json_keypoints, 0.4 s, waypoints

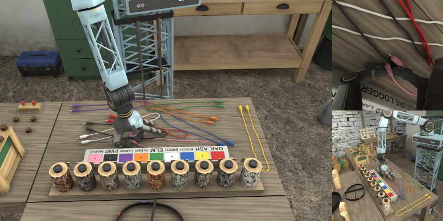R 597 -218 804, -2 6 -100, -30 95 7, 12, tips 0 -15 157, 30 122 159, 0 21 159, -30 122 159. Camera 1418 -291 1751, -70 19 -69, 28 96 -1
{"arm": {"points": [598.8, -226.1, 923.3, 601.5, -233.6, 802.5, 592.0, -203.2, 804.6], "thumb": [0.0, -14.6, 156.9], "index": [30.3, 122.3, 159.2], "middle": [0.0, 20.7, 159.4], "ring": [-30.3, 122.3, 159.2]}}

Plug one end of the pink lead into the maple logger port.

{"arm": {"points": [598.7, -226.0, 922.2, 599.5, -227.6, 801.8, 593.5, -208.6, 803.1], "thumb": [0.0, 4.0, 145.4], "index": [30.3, 110.3, 168.6], "middle": [0.0, -10.3, 141.1], "ring": [-30.3, 110.3, 168.7]}}
